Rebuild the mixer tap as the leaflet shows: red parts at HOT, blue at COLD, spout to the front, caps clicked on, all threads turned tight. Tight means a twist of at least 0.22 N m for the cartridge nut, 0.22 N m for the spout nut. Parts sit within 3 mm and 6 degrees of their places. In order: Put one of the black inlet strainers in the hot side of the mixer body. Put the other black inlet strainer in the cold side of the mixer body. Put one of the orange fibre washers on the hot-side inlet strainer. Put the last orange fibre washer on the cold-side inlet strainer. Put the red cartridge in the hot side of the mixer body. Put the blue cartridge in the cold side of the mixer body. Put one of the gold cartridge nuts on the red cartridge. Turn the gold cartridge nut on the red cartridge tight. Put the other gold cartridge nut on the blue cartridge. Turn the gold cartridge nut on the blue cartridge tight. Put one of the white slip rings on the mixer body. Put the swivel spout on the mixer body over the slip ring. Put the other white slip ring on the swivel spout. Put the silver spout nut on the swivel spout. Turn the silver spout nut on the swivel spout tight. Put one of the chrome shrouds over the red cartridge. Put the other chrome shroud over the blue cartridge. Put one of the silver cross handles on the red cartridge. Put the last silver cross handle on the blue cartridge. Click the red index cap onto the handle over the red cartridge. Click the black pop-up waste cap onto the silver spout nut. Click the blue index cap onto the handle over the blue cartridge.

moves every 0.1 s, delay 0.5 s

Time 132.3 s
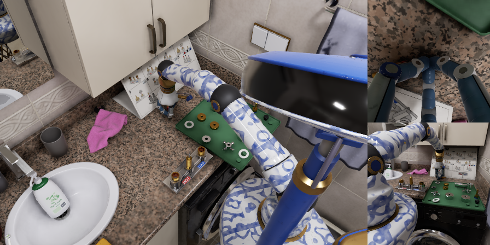C551 R489762478500600501434501425000t500493647i505504647m492505646e537677416

Ri494496496m504498497
Ri493495496m505497497
R500498500t500506497
R500494500
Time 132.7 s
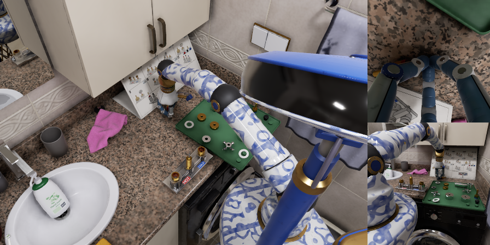C551 R489762478500600501434501425000t500493648i506504648m492504648e537677416

R500489500501499501500t500504497i496497496m504498497
R501484500504499504500t500496499i502500498m499501499
R502483504505496505500t500489499i509505498m493504499
R503485510505491504500t500487500i511506500m491505500
R504490518506488503500i510505500
R504493524507486503500
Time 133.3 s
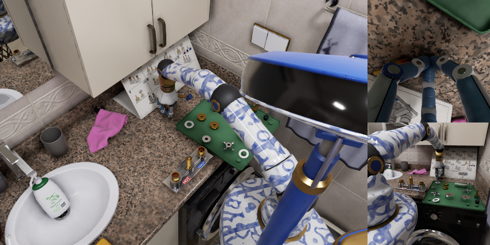C551 R489761478500600501434501425000t500494647i505504648m492504647e537676416

R504494525507485502500t500499500i502500500
R505495523507485501500
R503496517506488500500
R502497511504491500500
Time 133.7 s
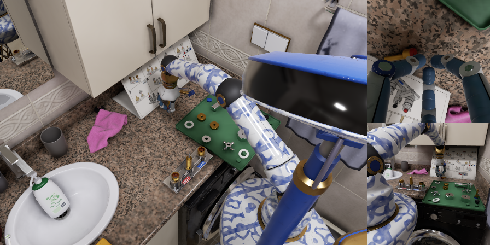C551 R490754481494600507440502420013t500484646i512508646m488507646e541669414

R501498506502495500500
R501499502501498500500
R500500500
hold
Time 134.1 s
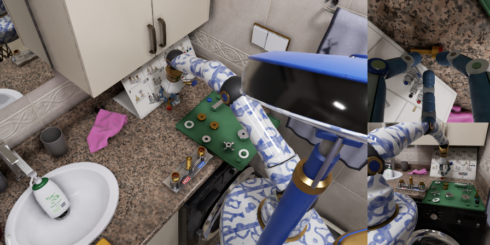C551 R491752491489598515458509410023t500480647i517510647m483509647e544670417

hold
R499504501500504501500
R497508502500507502500
R496514502498507501500
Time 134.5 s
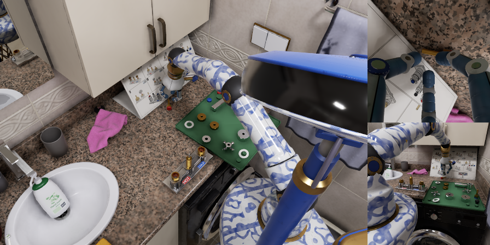C551 R492751494488598518466513407023t500480647i517509647m483509647e545671418

R497518502497506499500
R498518501498504498500
R499515500
R500510500499500499500
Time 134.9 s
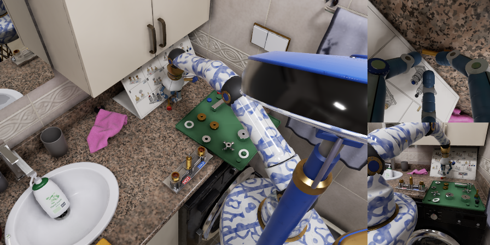C551 R491752494487597518463513408023t500480647i517509647m483509647e545671418

R501505501
R500502500500500500500
hold
hold
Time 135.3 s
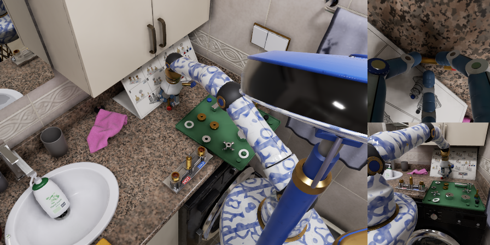C551 R490758495490598516456510411023t500480647i517509647m483509647e542678420

Rt500503500i497499500m503499500
Rt500505500i496498500m504498500
Rt500505500i496498500m504498500
Rt500505500i496498500m505497500
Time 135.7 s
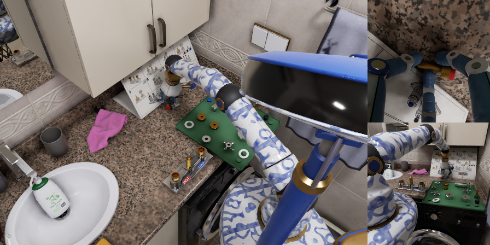C551 R490761495490598516456510411023t500480647i517509647m483509647e542681421

Rt500505500i495498500m499500500
Rt500505500i495497500m499501500
Rt500505500i495497500
Rt500505500i495497500
